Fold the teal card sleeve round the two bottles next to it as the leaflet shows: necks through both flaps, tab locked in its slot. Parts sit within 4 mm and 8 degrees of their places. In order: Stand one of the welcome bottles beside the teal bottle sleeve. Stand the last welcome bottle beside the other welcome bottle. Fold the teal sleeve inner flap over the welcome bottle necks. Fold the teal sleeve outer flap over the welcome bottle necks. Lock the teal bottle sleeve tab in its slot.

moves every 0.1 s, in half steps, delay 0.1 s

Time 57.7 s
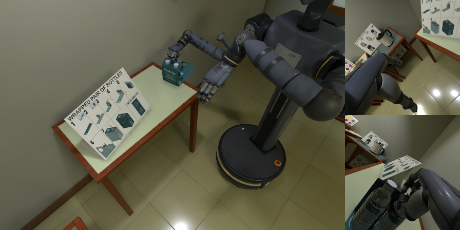C551 R489715530462576447456435439000t518539606i519556606m506545563r490543556l478542551e581714536 L532654402500600500586500551096t515512623i521394624m504394625r487393622l472396602e600619350

R503520504480500513500
R502520502480500513500
R500522502480500513500
R500520500484500513500
R500516498487500510500t501510493
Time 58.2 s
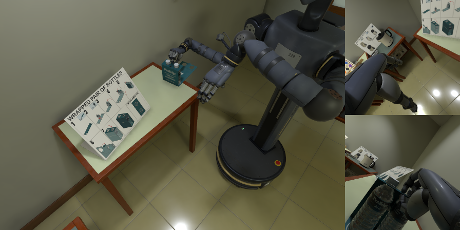C551 R489718530453559434466419452000t518539607i519556606m506545563r490543556l478542551e580716531 L532654402500600500586500551096t515512623i521394624m504394625r487393622l472396602e600619350

R497510496
R497506494
R495502491502500498500
R492500489t501508495i501494498
R495500493502500498500t500503498i500498499
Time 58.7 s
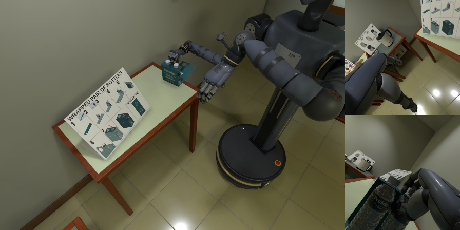C551 R488718529452556433468417454000t518539607i519556606m506545563r490543556l478542551e579717529 L532654402500600500586500551096t515512623i521394624m504394625r487393622l472396602e600619350

R497502496502500498500t500499500i500501500
Rt500497500i500502500
Rt500496500i499503500
Rt500495500i499504500
hold
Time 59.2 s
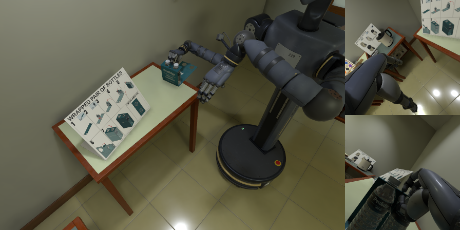C551 R488718528452557433467418453003t517535607i518560606m506545563r490543556l478542551e579717529 L532654402500600500586500551096t515512623i521394624m504394625r487393622l472396602e600619350

Ri500502500
Ri500501500
R500500500
R500498500
R500496500
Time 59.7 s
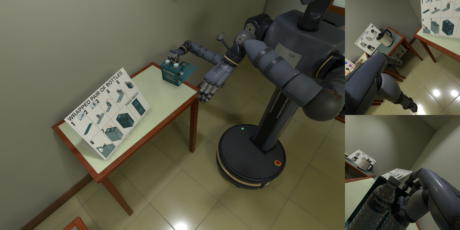C551 R488718528452557433467418453006t517532607i518562606m506545563r490543556l478542551e579717529 L532654402500600500586500551096t515512623i521394624m504394625r487393622l472396602e600619350

R500496500
Rt500499500i500499501m500499503r500499502l500499501
Rm500499506r500497503l500498505
Ri500500502r500498506l500499504
Rm500500506r500499504l501498504
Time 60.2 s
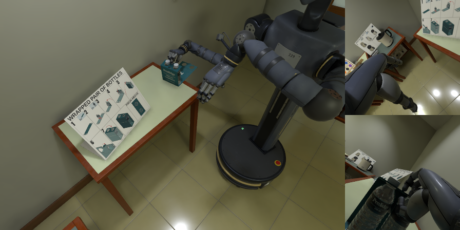C551 R488718528452557433467418453006t517532607i518562607m506544568r490540559l478540554e579717529 L532654402500600500586500551096t515512623i521394624m504394625r487393622l472396602e600619350

Rm500500505l501499504
Rm500499505r500500502l501499504e507498509
Rm500500502r500500502e518496524
Rm500500501r500500502e518494527
Rm500500501r500500502
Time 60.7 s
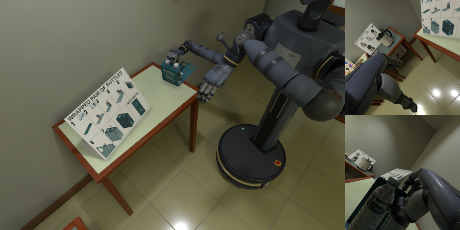C551 R488718528452557433467418453006t517531607i518562608m506544574r490540564l479539559e582716533 L532654402500600500586500551096t515512623i521394624m504394625r487393622l472396602e600619350

Rr500500502
R500500498r500500502
hold
hold
R510496515504500497500
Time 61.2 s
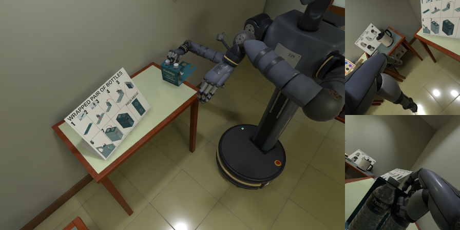C551 R488718528452557433467418453006t517531607i518562608m506543574r490540566l479539559e582716534 L532654402500600500586500551096t515512623i521394624m504394625r487393622l472396602e600619350

R521492529507500495500
R528494538509500495500
R531498544507500495500
R536512549507500495500
R539528555507500495500
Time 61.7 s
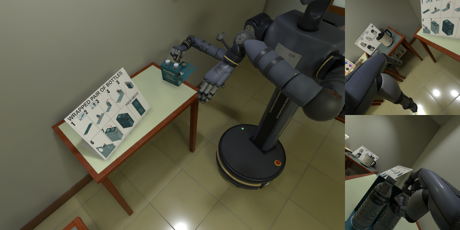C551 R496718539455564438463423448006t517531607i518562608m506543574r490540566l479539559e587714540 L532654402500600500586500551096t515512623i521394624m504394625r487393622l472396602e600619350

R544540560507500495500
R547548566505500495500
R547552566505500495500
R547552566507500495500
R549552565507500495500
